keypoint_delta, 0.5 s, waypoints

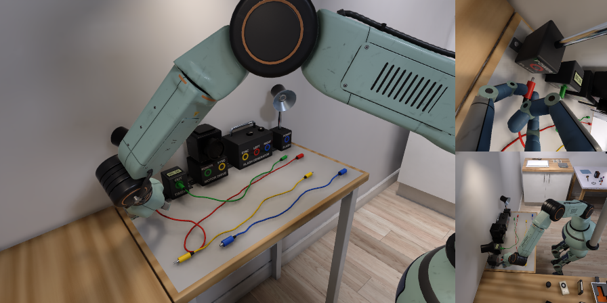R -223 444 583, -9 74 67, 78 -37 51, 14, tips 0 -15 139, -18 -11 95, -5 9 145. Base. Camera 494, -3 46 89, 100 6 0

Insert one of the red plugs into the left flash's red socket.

R489500514508494507485505492t500512493i500500500m506485493
